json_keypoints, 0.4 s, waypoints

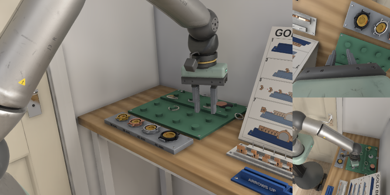R 592 -53 61, 0 -1 -100, -40 92 -1, 33. Camera -36 -548 404, 61 71 -35, 73 -67 -9
{"arm": {"points": [591.6, -52.5, 181.0, 602.6, -77.9, 61.2, 581.6, -29.1, 60.7]}}

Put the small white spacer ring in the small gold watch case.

{"arm": {"points": [623.6, -60.6, 179.8, 618.9, -88.5, 60.2, 630.6, -36.7, 59.4]}}
